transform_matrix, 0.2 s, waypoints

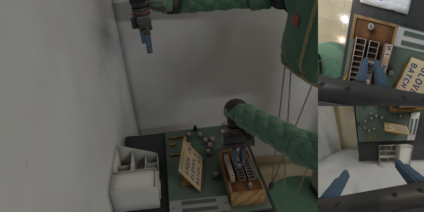R 746 -130 528, 0 0 -100, 0 100 0, 110. L 511 209 124, 4 21 -98, 98 -21 0, 15. Camera 904 1076 961, -12 -85 -51, -97 21 -13
right matrix: -1.000 0.000 -0.002 0.746 0.000 1.000 -0.002 -0.130 0.002 -0.002 -1.000 0.528; gripper: 0.110
left matrix: 0.205 0.978 0.040 0.511 0.955 -0.208 0.210 0.209 0.213 -0.005 -0.977 0.124; gripper: 0.015

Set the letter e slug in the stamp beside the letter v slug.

right matrix: -1.000 0.000 -0.002 0.746 0.000 1.000 -0.001 -0.130 0.002 -0.001 -1.000 0.528
left matrix: 0.204 0.978 0.040 0.512 0.956 -0.208 0.209 0.209 0.213 -0.004 -0.977 0.115; gripper: 0.010
